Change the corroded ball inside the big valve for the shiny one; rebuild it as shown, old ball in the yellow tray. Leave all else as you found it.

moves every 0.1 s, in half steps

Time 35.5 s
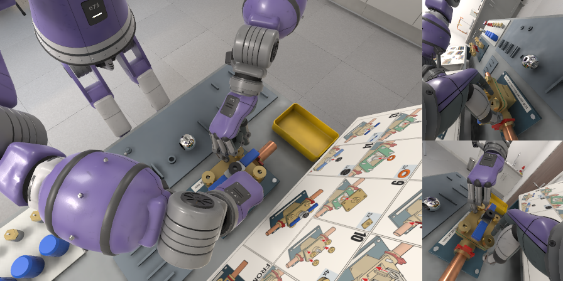C562 R511628283500600500573500568030t515514625i516575625m506543574r490540566e428574290 L513629312528591470573500568031t515486625i515424625m506456574r490460566e543568410

R490500454 L511500550e508488548
R470500470 L530500530
R464500498i500501500e455500478 L534500498
R466500520 L534500477
R469502531 L535500467
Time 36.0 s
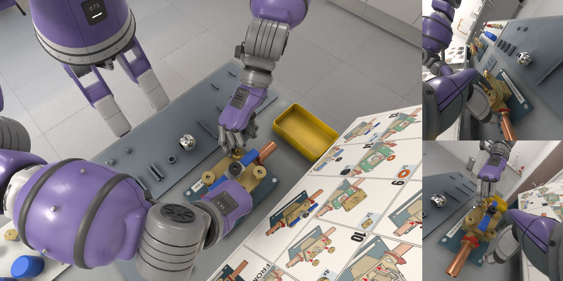C562 R505628279500600500574500568038t515514625i512590625m506543574r490540566e423573287 L519628316527591470574500567038t515486625i516411625m506456574r490460566e544566415

R486504536i504488500 L517500464i498511500
R512502532i503485500 L487500470i499513500
R542502513i502488500 L460500488i500508500
R553500489i500496500 L450500511i501500500
R526498465i499502500 L475500537
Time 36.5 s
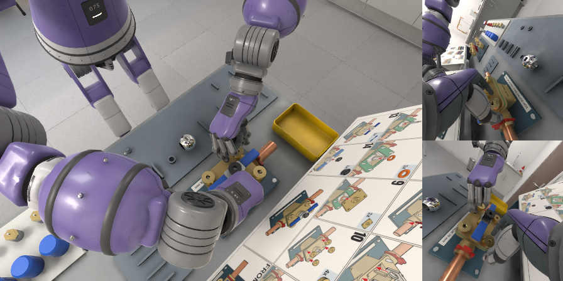C562 R512628282499600500573500568030t515514625i516574625m506543574r490540566e428574289 L513628313528591470573500568032t515486625i515423625m506456574r490460566e543567410

R489498452i499505500 L510500549i500497500
R470500470 L528500528
R465500500 L534500498
R466502520 L536500478e501488484
R469502531 L535500467
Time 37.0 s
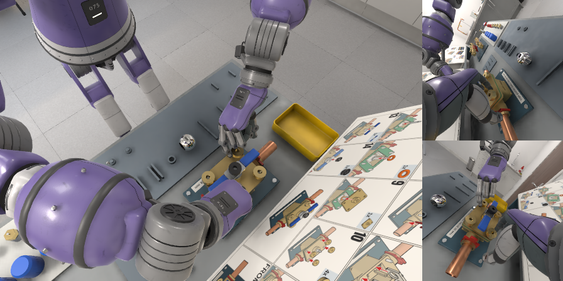C562 R506628278500600499574500568037t515514625i512590625m506543574r490540566e423574287 L518628317527591470574500567037t515486625i516411625m506456574r490460566e544566415

R488502535i504488501 L515500465i498511500
R510502533i503485501e503498500 L488502468i499513500
R531500520i502488500 L471500482i500509500
R536498502i500496500 L466500496i500501500
R522498496i499502500 L479500505i500498500
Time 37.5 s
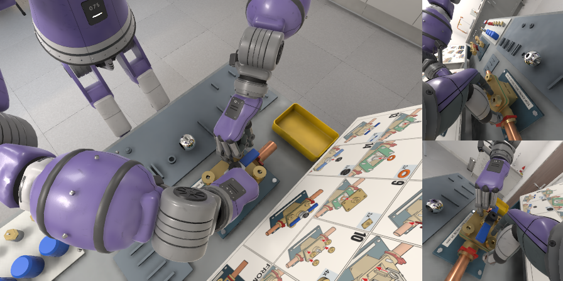C562 R509628284500600500573501568030t515514625i516575626m506543574r490540566e425574288 L516629311528591470573500568031t515486625i515424625m506456574r490460566e543566409

Ri499504500 Li500497500
R499500499
Ri500502500 L500500500
hold
hold
hold
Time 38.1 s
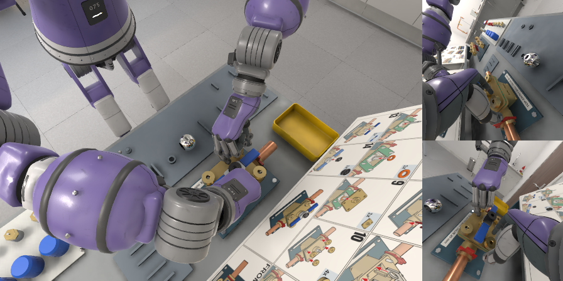C562 R510628284500600500573500568032t515514625i515579626m506543574r490540566e426574289 L515629312528591470573500568032t515486625i515421625m506456574r490460566e543566409

R498500469 L500500530
R497502444 L504500555
R487500467 L518500537
R473500500 L527500503
R467502519 L533500478
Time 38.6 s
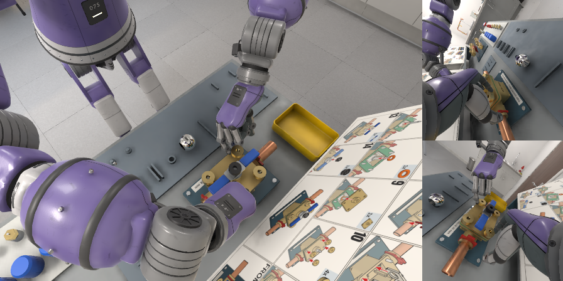C562 R507628278500600499574500568036t515514625i512587625m506543574r490540566e426573288 L517628318527592470574500567036t515486625i516414625m506456574r490460566e544566416

R468502530 L535500467i499506500
R486502536i503488500 L518500465i499511500e498496466
R513502530i503485500 L488500468i500514500e497498465
R542500513i502489500 L460500485i500510500e496504478
R553498489i500498500 L448500510i500501500e499506499
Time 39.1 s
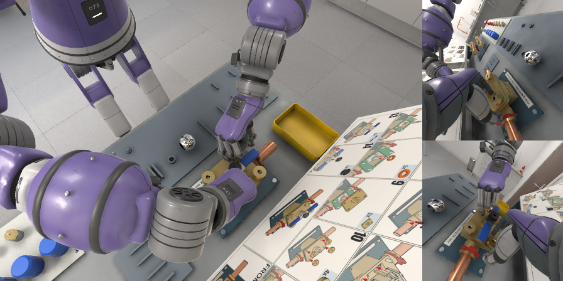C562 R510628283500600500573500568030t515514625i516575625m506543574r490540566e424575288 L515628312528591470573500568031t515486625i515425625m506456574r490460566e543566409

R526500465i499503500 L475500537i500497500
R489500452 L511500550i500496500
R469498469i500503500 L530498530
R463500499 L535500500
R467502522e448504480 L534500477
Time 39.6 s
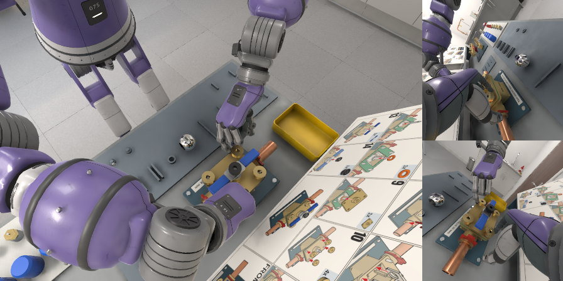C562 R507627277500600499574500568034t515514625i513584625m506543574r490540566e426574288 L517629319527592470574500568034t515486625i517418625m506456574r490460566e544565416

R469504531 L535500467
R488502535i504488501 L518500462i498510500
R512502532i503485501 L490502467i499514500
R542500513i502488500 L469500480i500509500
R553500489i500498500 L466500496i500501500
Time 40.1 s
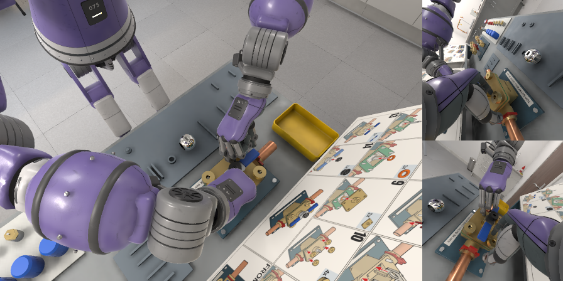C562 R508628284500600500573500568031t515514625i516576626m506543574r490540566e424574288 L517629311528591470573500568031t515486625i515424625m506456574r490460566e543565409

R526500465i499503500 L480500504i500497500
R492500452 L493502505
R467500471
R463500499
R467500522
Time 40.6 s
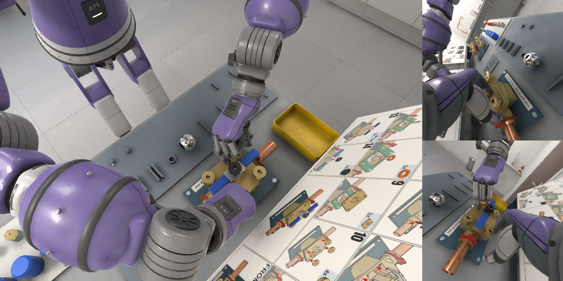C562 R507628277500600499574500568034t515514625i513583625m506543574r490540566e425573288 L515629311528591470573500568032t515486625i515421625m506456574r490460566e543566409

R469502534
R485502538i503489500e474502490
R512500532i503486500
R543500512i502489500
R553500489i501497500 L503500500
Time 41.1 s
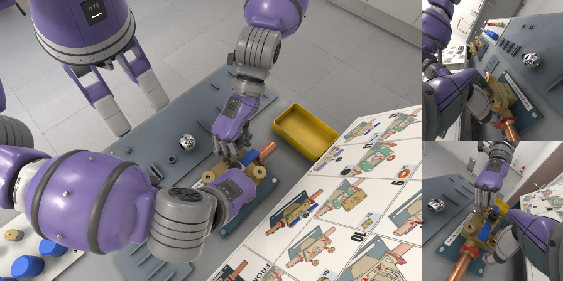C562 R510628283500600500573500568030t515514625i516575625m506543574r490540566e424574288 L515629311528591470573500568032t515486625i515421625m506456574r490460566e543566409

R526500465i500503500
R490498451i499504500
R467500471i499503500
R465500500
R467502522
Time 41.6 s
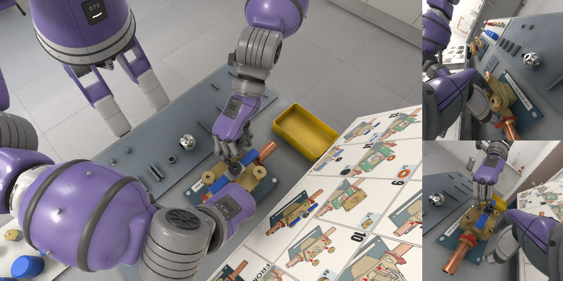C562 R507627277500600499574500568035t515514625i512586625m506543574r490540566e425573288 L515629311528591470573500568032t515486625i515421625m506456574r490460566e543566409

R469502534
R485502538i503490501
R510502531i504487501e506498503
R542500511i502490500e545490513
R555498490i501497500e566486525
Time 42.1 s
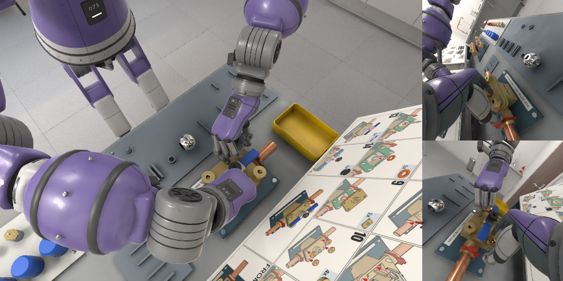C562 R510628283500600500573500568030t515514625i516576626m506543574r490540566e424574288 L515629312528591470573500568032t515486625i515421625m506456574r490460566e543566409

R527500467i499502500
R490498451i499504500
R467502468
R464500498
R467500522
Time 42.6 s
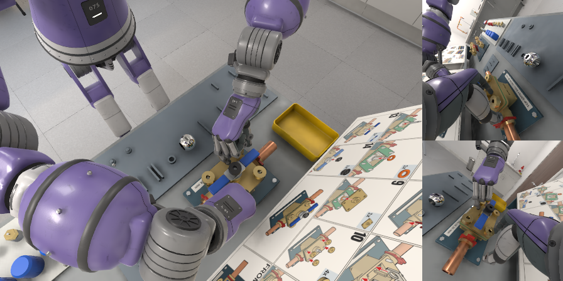C562 R507627277500600500574500568034t515514625i513584625m506543574r490540566e426573288 L515629311528591470573500568032t515486625i515421625m506456574r490460566e543566409

R469500534i502495500
R486502539i503489500
R507502534i503486500
R529500518i502489500
R537500504i501497500
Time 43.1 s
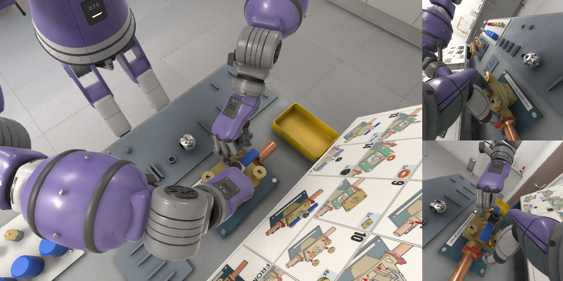C562 R507628284500600500573501568031t515514625i516576625m506543574r490540566e422575287 L515629312528591470573500568032t515486625i515421625m506456574r490460566e543566409

R524500497i500502500
R505500497i499504500
hold
hold
Ri500501500
